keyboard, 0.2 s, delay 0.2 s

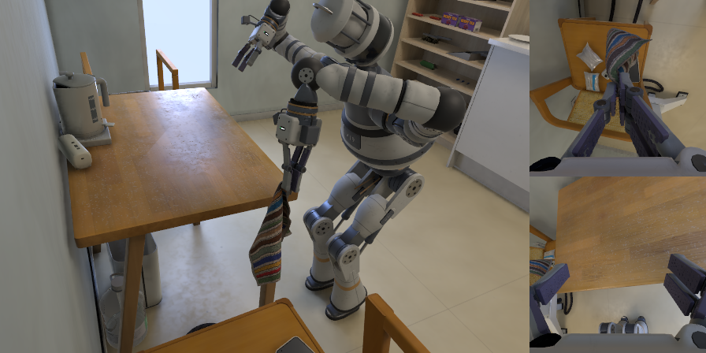R -44 380 1262, -47 74 -48, -31 37 87, 120. L 89 461 715, -7 97 -23, 85 18 50, 2. Camera 1358, 4 53 85, 100 -8 0

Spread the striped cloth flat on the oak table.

R> a1 f4 s12 i1 q3 j1 x28 L> a12 r40 w17 k2 e6 j2 x2
